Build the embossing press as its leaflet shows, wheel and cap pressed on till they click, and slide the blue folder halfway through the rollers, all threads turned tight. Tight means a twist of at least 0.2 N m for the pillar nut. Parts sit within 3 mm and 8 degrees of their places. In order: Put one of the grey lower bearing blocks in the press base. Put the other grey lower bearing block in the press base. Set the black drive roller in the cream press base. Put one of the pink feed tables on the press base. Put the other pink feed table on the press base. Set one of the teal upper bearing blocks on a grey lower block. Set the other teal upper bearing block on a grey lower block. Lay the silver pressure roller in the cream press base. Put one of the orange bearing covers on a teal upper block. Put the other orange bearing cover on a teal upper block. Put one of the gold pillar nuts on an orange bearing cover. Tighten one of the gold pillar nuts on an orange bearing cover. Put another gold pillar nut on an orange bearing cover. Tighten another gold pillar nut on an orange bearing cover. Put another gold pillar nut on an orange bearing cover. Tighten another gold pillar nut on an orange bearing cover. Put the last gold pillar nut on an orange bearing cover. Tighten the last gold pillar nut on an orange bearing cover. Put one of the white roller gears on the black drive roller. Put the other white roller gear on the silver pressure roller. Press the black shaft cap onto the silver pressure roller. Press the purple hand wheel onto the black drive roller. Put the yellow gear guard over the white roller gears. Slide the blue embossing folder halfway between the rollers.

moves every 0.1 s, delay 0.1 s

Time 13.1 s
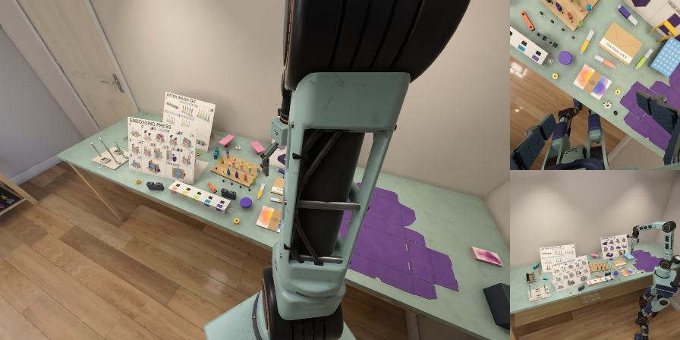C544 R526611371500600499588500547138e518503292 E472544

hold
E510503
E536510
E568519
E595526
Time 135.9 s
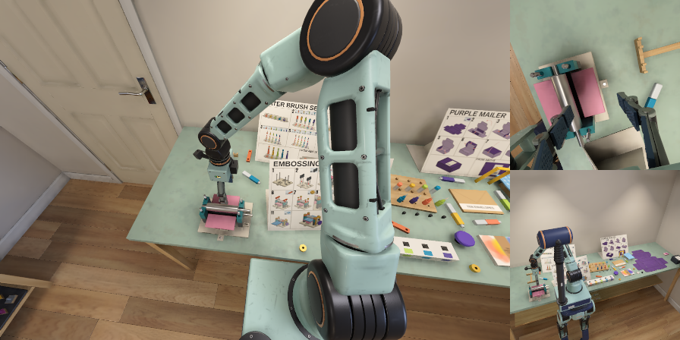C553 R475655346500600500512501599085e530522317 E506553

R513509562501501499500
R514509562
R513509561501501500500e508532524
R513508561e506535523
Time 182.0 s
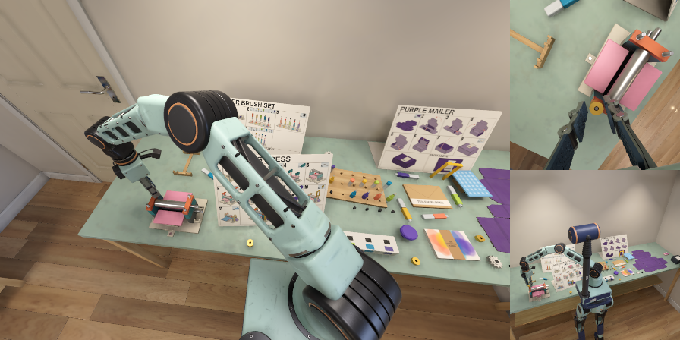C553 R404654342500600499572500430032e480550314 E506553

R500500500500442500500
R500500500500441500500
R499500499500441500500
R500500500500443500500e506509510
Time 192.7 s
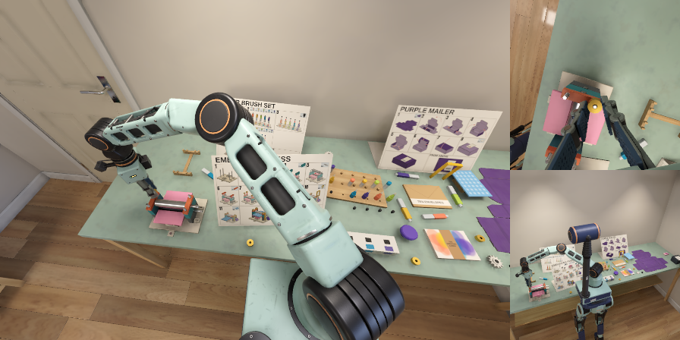C553 R404654342500600500464500593025e487560325 E506553

R500500501500558499500e496494494
R500500501500558500500
R500500501500558500500
R500500501500558500500
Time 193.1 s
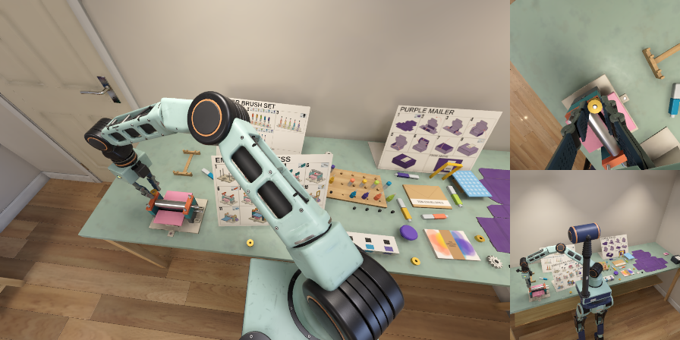C553 R404655342500600499550500587025e485558322 E506553

R500500501500558500500e497493493
R500500501500558500500
R500500501500559500500
R500499501500559500500
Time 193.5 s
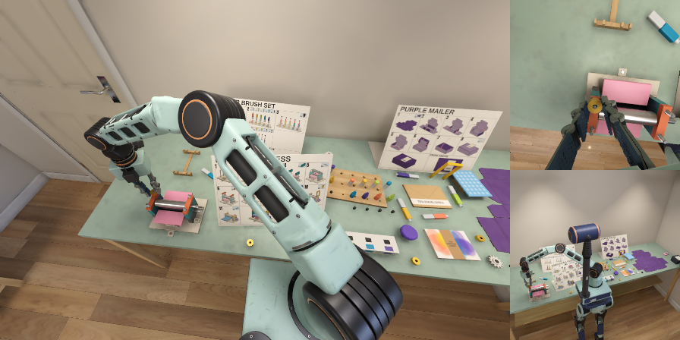C553 R404654342500600499600500505025e482553318 E506553

R500499501501558500500e495492491
R500499501501558499500
R500499502500559499500
R500499502500558500500
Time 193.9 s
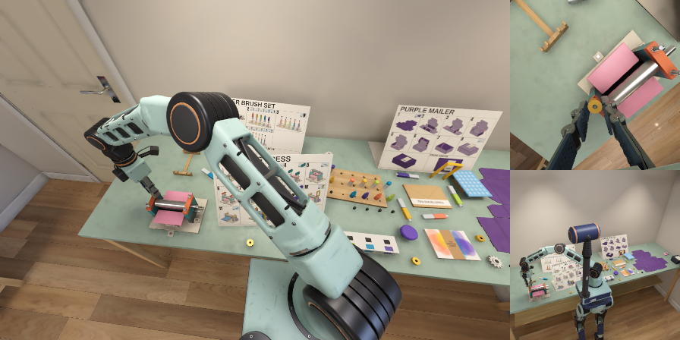C553 R404655342500600499575499434025e480551315 E506553

R500499502500559500500
R500499502500559499500e494496490
R500499502501554499500
R500499502501534500500
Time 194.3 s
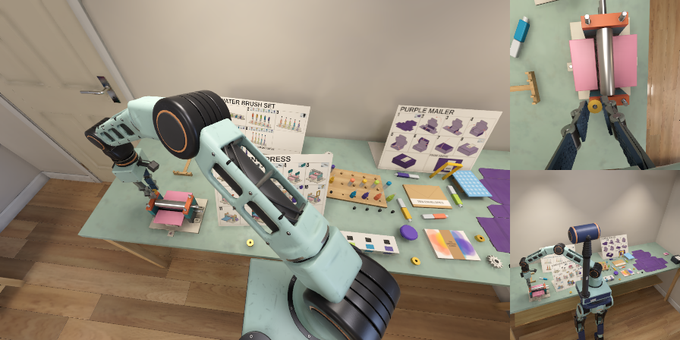C553 R404655342500600499488499401025e477548309 E506553

R500499502501512500500
hold
hold
R500500500500500500500
hold
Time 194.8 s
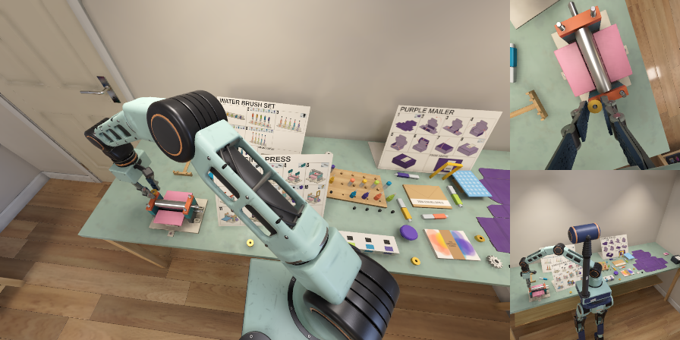C553 R404655342500600499477499403025e476548308 E506553

hold
hold
R500500501501475500510
R500499502501450500507
R501499501500442500500
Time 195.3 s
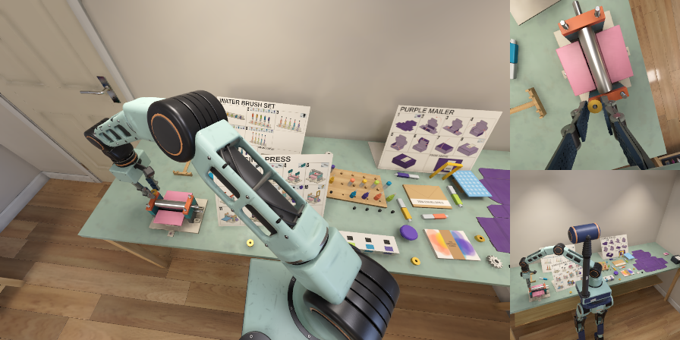C553 R404655342500600499491499400027e476548309 E506553

R500500500500442500500
R500501499500441500500e508507513
R500501499500441500500
R501500500500442500500
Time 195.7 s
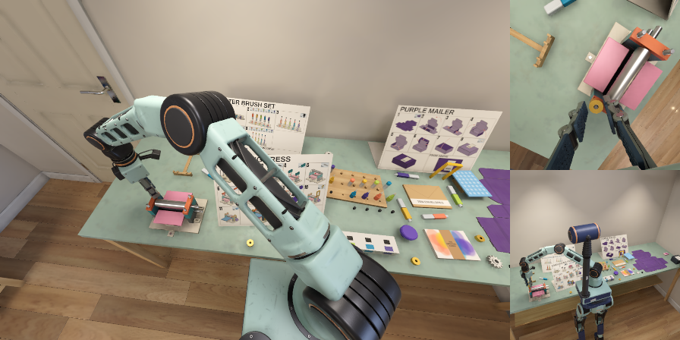C553 R404655342500600500572500431032e480550314 E506553

R500499499500442500500
R500500499500442500500
R500501500500442500500e506509511
R500501500499443500500
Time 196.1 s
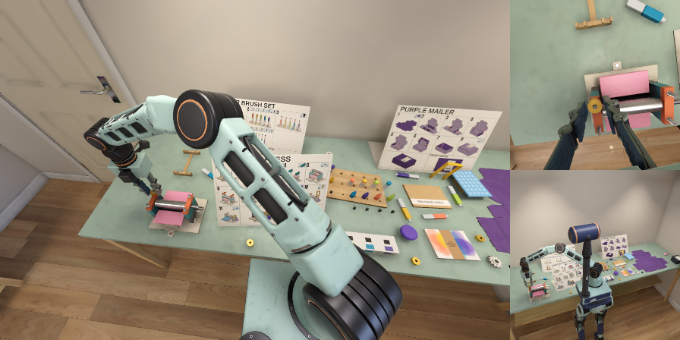C553 R404655342500600500597500523032e483554319 E506553

R500500501500442500500
R500500500500442500500
R500500499500442500500e505510509
R500501499500442500500
